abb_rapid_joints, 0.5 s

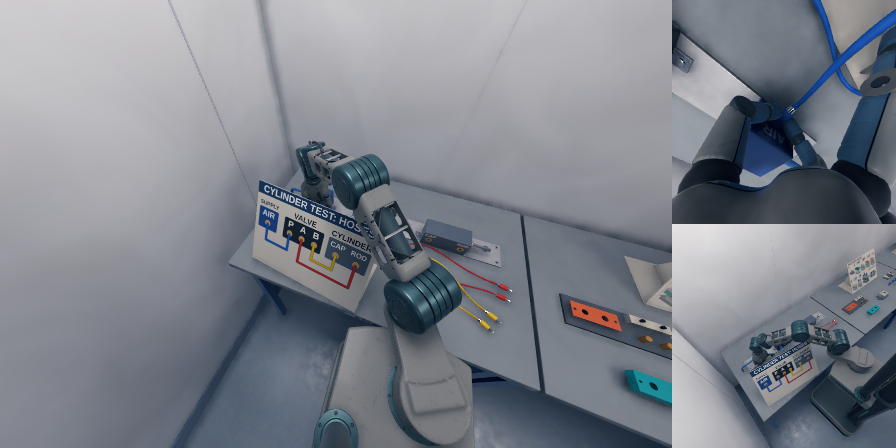R joints -24 -25 54 65 7 58 -41, 568 436 850, 8 -1 -100, 10 99 0, 7, tips 0 -16 156, 126 0 136, 0 10 153, -126 0 136. Torso joints 581. Base. Camera 12 185 1544, 57 18 -80, 30 -96 0
MoveAbsJ [-23.7,-25.2,53.8,65.4,6.7,58.1,-41.0], vmax, fine, tool0;
g_MoveTo 6.8;
Set_thumb [0.0,-15.9,156.2];
Set_index [126.3,0.0,135.6];
Set_middle [0.0,9.9,153.4];
Set_ring [-125.7,0.0,136.0];
Set_torso [580.9];
Set_base [0.0,0.0,0.0];

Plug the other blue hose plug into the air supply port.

MoveAbsJ [-23.7,-25.2,53.9,65.4,6.6,58.1,-41.2], vmax, fine, tool0;
g_MoveTo 8.6;
Set_thumb [0.0,-17.0,156.2];
Set_index [126.5,0.0,135.7];
Set_middle [0.0,10.9,153.3];
Set_ring [-126.1,0.0,135.5];
Set_base [-0.2,0.0,0.1];
